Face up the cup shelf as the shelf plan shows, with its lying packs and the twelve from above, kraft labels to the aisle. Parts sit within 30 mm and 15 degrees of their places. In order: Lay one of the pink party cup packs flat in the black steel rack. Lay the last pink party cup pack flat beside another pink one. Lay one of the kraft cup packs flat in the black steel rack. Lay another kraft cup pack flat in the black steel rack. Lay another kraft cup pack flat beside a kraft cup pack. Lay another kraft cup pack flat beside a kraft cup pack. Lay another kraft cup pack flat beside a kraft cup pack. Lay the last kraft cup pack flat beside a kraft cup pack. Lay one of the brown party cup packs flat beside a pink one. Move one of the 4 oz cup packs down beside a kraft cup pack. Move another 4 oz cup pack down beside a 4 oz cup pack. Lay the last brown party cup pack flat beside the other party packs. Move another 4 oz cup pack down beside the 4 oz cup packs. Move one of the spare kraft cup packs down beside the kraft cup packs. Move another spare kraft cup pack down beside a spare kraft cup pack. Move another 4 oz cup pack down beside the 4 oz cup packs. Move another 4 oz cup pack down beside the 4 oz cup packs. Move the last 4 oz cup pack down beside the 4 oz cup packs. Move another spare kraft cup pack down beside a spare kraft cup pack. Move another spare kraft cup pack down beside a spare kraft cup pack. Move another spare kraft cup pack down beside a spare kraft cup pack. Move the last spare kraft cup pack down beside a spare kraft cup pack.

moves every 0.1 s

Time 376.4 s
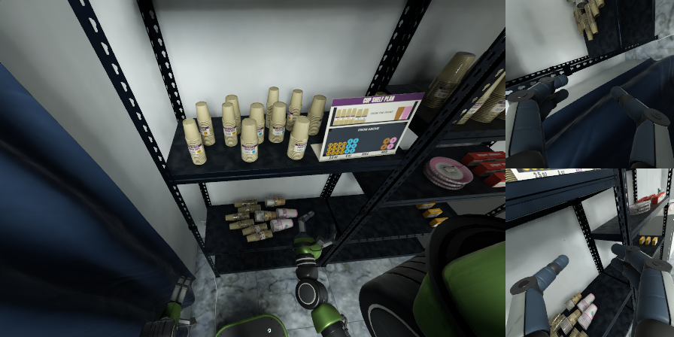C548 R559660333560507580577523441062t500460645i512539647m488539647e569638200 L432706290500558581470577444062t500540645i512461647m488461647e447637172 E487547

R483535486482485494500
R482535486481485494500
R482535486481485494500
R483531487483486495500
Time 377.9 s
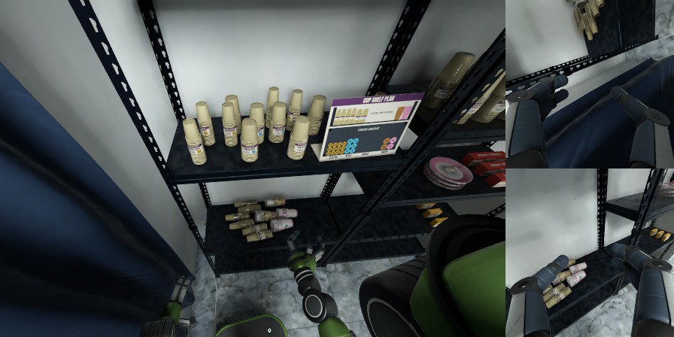C548 R549678326540529587591498459062t500460645i512539647m488539647e567632193 L432706290500558581470577444062t500540645i512461647m488461647e447638172 E487547

hold
hold
R499500500499499500500
R494503500498497500500
R486509500494493499500
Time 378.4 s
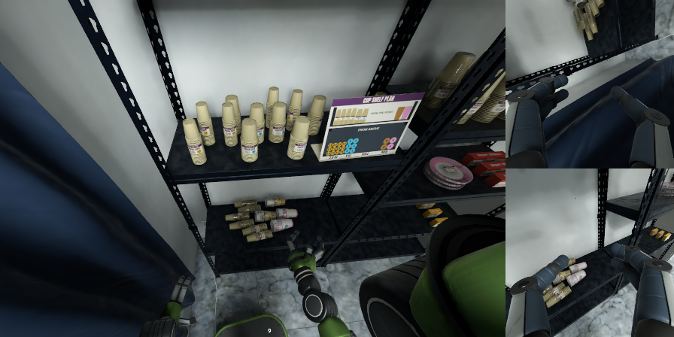C548 R549678326539530587592498460062t500460645i512539647m488539647e566632193 L432706290500558581470577444062t500540645i512461647m488461647e447638172 E487547

R476517499490487498500
R470526495485483496500
R467534489480481494500
R470541482475480492500
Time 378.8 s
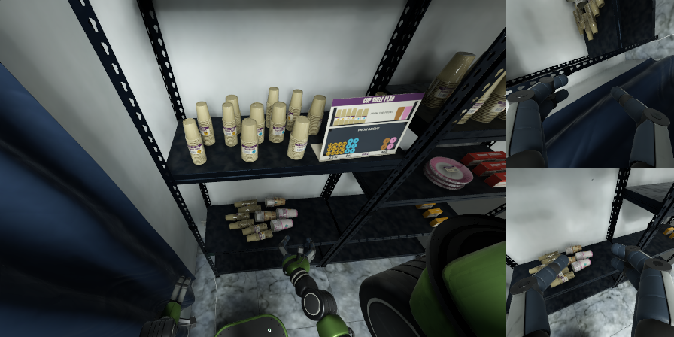C548 R540686325525541588597490477062t500460645i512539647m488539647e567633194 L432706290500558581470577444062t500540645i512461647m488461647e447638172 E487547

R478543476472482490500 L500500501
R488542472472485489500
R497537472474489488500
R503530475478492489500
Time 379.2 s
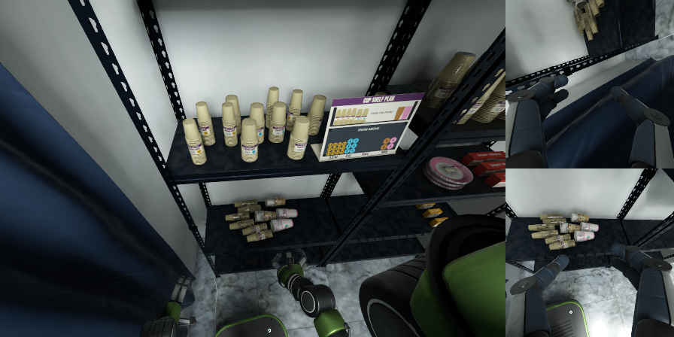C548 R534700316516564575597474501062t500460645i512539647m488539647e566635196 L432706290500558581470577444062t500540645i512461647m488461647e447638172 E487547

R505521481484495492500
R504512488490498495500
hold
hold
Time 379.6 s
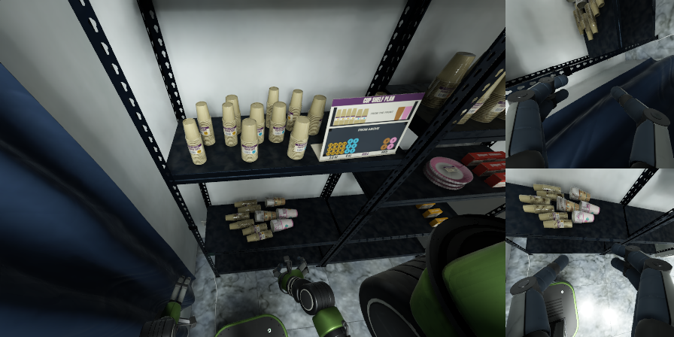C548 R535706310518573565594468509062t500460645i512539647m488539647e566636197 L432706290500558581470577444062t500540645i512461647m488461647e447638173 E487547

hold
hold
B504500498
B515500493
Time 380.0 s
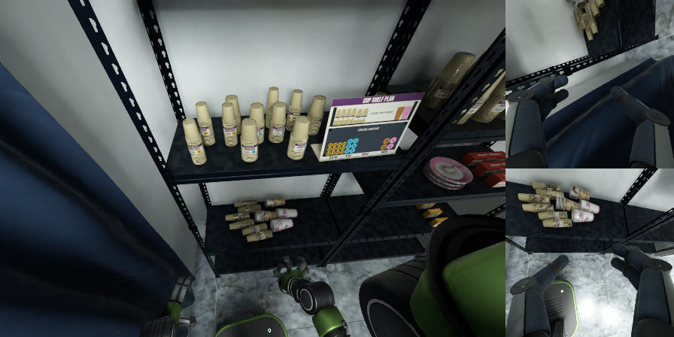C548 R535706310519574565594468509062t500460645i512539647m488539647e566636197 L432706291500558581470577445062t500540645i512461647m488461647e447638173 E487547

B530500486
B543500480
B552500475
B555500474
